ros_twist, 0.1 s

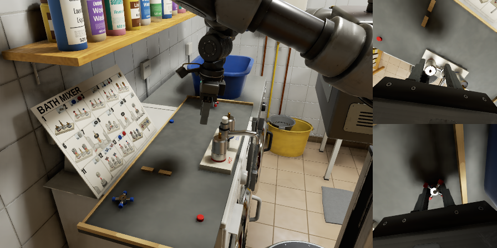R 529 -352 881, 0 0 -100, -5 -100 0, 29. L 459 97 1034, 12 3 -99, 26 -97 0, 48. Base. Camera 274 831 1407, 27 -84 -47, -95 -31 -1

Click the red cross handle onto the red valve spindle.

right_twist: {linear: {x: 0.003, y: 0.002, z: 0.124}, angular: {x: 0.00, y: 0.00, z: 0.00}}
right_gripper: {position: 0.020}
left_twist: {linear: {x: 0.139, y: 0.218, z: -0.075}, angular: {x: -0.04, y: 0.11, z: 0.70}}
left_gripper: {position: 0.048}
cmd_vel: {linear: {x: 0.000, y: 0.000}, angular: {z: 0.00}}
